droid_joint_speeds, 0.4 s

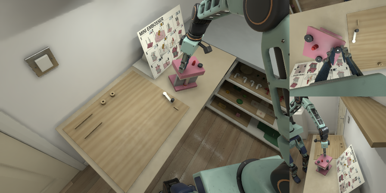R joints -19 45 -25 87 22 52 122, 591 30 172, 1 0 -100, -71 70 0, 24. Torso joints 430. Base. Camera 68 356 743, 54 -14 -83, -18 -98 4

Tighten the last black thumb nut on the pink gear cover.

[-0.01, 0.01, -0.02, -0.02, 0.02, 0.02, 0.12, 1.00, 0.000, 0.000, 0.000, 0.000]
